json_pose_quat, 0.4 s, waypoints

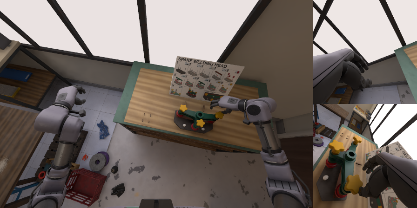R 441 -373 183, 0 0 -100, 57 82 0, 50, tips 11 16 124, 24 82 125, 5 81 126, -11 40 66, -27 37 60. L 470 379 312, 34 7 -94, -92 -19 -34, 27, tips 15 -26 125, 22 -68 126, 5 -67 125, -11 -40 66, -27 -38 59. Base. Head 0 69. Camera 217 0 854, 36 0 -93, 0 -100 0
{"right": {"position": [0.441, -0.373, 0.183], "rotation": [0.001, 0.298, 0.954, 0.000], "gripper": 0.050, "thumb": [0.011, 0.016, 0.124], "index": [0.024, 0.082, 0.125], "middle": [0.005, 0.081, 0.126], "ring": [-0.011, 0.040, 0.066], "little": [-0.027, 0.037, 0.060]}, "left": {"position": [0.470, 0.379, 0.312], "rotation": [0.135, -0.762, 0.623, -0.111], "gripper": 0.027, "thumb": [0.015, -0.026, 0.125], "index": [0.022, -0.068, 0.126], "middle": [0.005, -0.067, 0.125], "ring": [-0.011, -0.040, 0.066], "little": [-0.027, -0.038, 0.059]}, "base": [0.000, 0.000, 0.000], "head": [0.002, 1.198]}

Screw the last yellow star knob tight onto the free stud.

{"right": {"position": [0.411, -0.381, 0.180], "rotation": [0.000, 0.251, 0.968, 0.000], "gripper": 0.058, "thumb": [0.015, 0.007, 0.125], "index": [0.023, 0.082, 0.125], "ring": [-0.012, 0.040, 0.066], "little": [-0.027, 0.038, 0.059]}, "left": {"position": [0.469, 0.380, 0.312], "rotation": [0.135, -0.762, 0.623, -0.110]}}
